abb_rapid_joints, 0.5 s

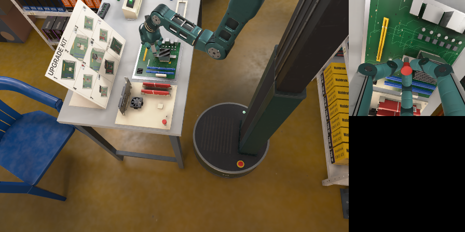R joints 21 8 97 8 -67 168, 468 -137 62, -1 0 -100, -99 17 1, 14, tips 0 -16 152, 13 7 152, -13 8 152. Torso joints 823. Base. Camera 158 593 968, 15 -39 -91, -98 -18 -9
MoveAbsJ [21.4,8.0,97.4,8.0,-66.6,167.9], vmax, fine, tool0;
g_MoveTo 14.1;
Set_thumb [0.0,-16.2,152.0];
Set_index [12.9,7.5,152.1];
Set_middle [-13.0,7.5,152.0];
Set_torso [822.9];
Set_base [0.0,0.0,0.0];

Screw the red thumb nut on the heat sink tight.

MoveAbsJ [21.3,8.0,97.6,7.5,-66.6,168.6], vmax, fine, tool0;
g_MoveTo 24.0;
Set_thumb [0.0,-22.0,152.1];
Set_index [17.8,10.3,152.4];
Set_middle [-18.0,11.0,151.9];
